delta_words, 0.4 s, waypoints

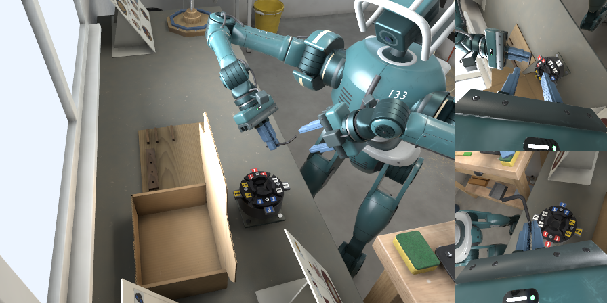R 134 679 697, 52 72 -47, -70 4 -71, 5. L 207 597 633, -53 71 47, 52 71 -48, 44. Base. Camera 878, 1 71 70, 100 -2 0

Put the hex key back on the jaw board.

R left 51 down 10 away 47 tipaway 14 cw 15 tipright 4 close 5 L right 11 up 15 near 10 tipaway 0 open 53 B500500500
